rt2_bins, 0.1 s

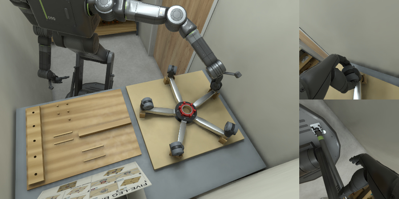R -42 -210 488, -65 53 -54, 3 -69 -72, 96, tips 15 -12 123, 21 106 124, 4 106 125, -12 107 122, -28 104 102. L 75 874 958, 7 24 -97, 97 -23 1, 44, tips 15 -17 124, 23 -76 125, 6 -76 125, -10 -43 56, -22 -42 51. Base. Camera 817 523 1776, -55 -1 -84, -18 98 11

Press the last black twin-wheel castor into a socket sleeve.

0 128 128 128 128 128 128 0 128 128 128 128 128 128 128 128 128 128 128 128 128 128 128 128 128 128 128 128 128 177 128 128 128 128 128 128 128 128 128 128 128 128 128 128 128 128 128 128
